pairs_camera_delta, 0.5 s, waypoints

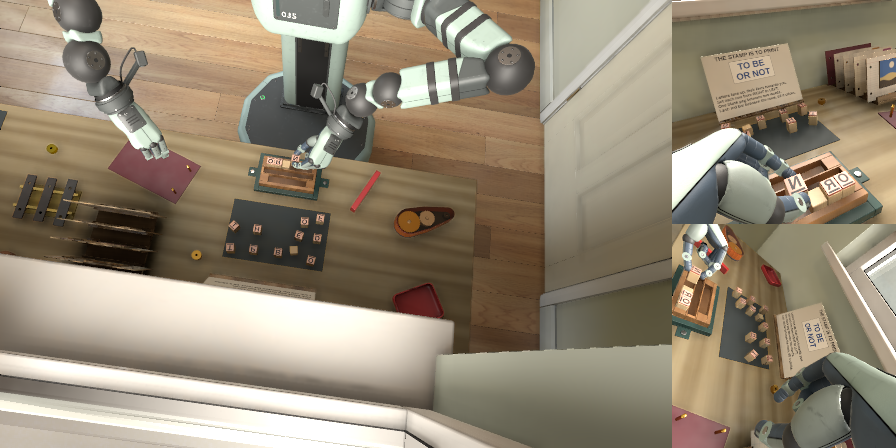R -356 -151 905, -9 33 94, 66 72 -19, 12, tips 13 22 104, 13 57 105, 5 36 62, -8 34 55. L -90 -149 1042, -72 14 68, 11 -94 31, 6, tips 13 -26 104, 14 -51 105, 6 -37 53, -9 -36 47. Base. Camera 1026, 8 -29 -95

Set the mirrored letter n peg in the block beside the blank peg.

R: position x=+0 y=+0 z=+0 rotation rx=+0.0 ry=-0.1 rz=-0.1 grip=-1 thumb thumb_x=+0 thumb_y=+0 thumb_z=+0 index index_x=+0 index_y=-1 index_z=+0 middle middle_x=+0 middle_y=+0 middle_z=+0 ring ring_x=+0 ring_y=+0 ring_z=+0 | L: position x=-5 y=+6 z=+12 rotation rx=+5.1 ry=+1.1 rz=-1.2 grip=-6 thumb thumb_x=+2 thumb_y=-10 thumb_z=-3 index index_x=+1 index_y=+10 index_z=-3 middle middle_x=+0 middle_y=+0 middle_z=+0 ring ring_x=+0 ring_y=+0 ring_z=+0 | base forward=+0 left=+0 turn_left=+0.0
